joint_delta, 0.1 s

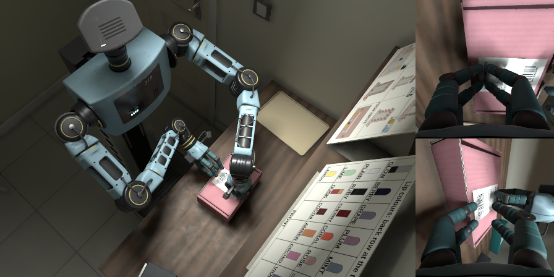R joints 61 9 -109 114 0 -103 107, 402 43 948, 85 4 -53, 53 3 85, 23, tips 18 -20 131, 19 20 131, -19 20 131, -19 -20 131. L joints 70 17 -82 77 69 -86 61, 515 45 928, 4 0 -100, -100 -4 -4, 4, tips 18 9 129, 19 -11 130, -19 -11 129, -19 9 129. Torso joints 773. Base. Camera 713 -340 2151, -31 34 -89, 76 65 -1

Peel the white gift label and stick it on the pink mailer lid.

R488514469521467484522493t500503500i500496500m500496500r500504500 L495497497493501503497507t500505502i500497501m500498501r500505502 B500500500
